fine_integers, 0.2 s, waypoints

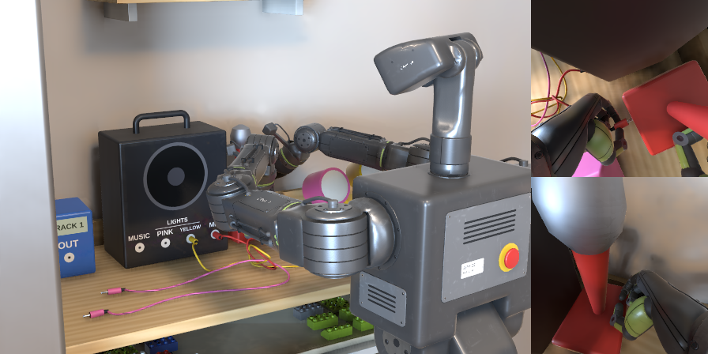R 735 -83 78, 6 49 -87, 100 -9 1, 0, tips 19 36 103, 19 59 104, 7 44 74, -10 40 66, -21 39 60. L 625 -60 37, 24 -68 -70, 2 -71 70, 1, tips 16 -35 105, 18 -57 108, 7 -46 63, -10 -43 55, -22 -42 51. Base. Camera -851 957 627, 80 -55 -25, -57 -82 0
73452,-8286,7838,-20256,-18547,-5508,3,1895,3629,10296,1882,5900,10447,661,4365,7381,-993,4020,6612,-2123,3932,5950,62522,-6045,3672,23532,1458,2809,113,1640,-3532,10545,1835,-5720,10826,666,-4569,6252,-987,-4328,5543,-2249,-4227,5066,0,0,0

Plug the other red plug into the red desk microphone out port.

73042,-8522,6376,-20319,-18458,-5246,1724,1695,2529,10796,1655,6901,11044,659,4366,7394,-995,4020,6621,-2103,3938,5892,64238,-6198,3906,23542,2146,2533,0,2155,-6322,8563,2532,-2953,8521,667,-4567,6261,-995,-4329,5528,-2218,-4224,5086,24,37,0
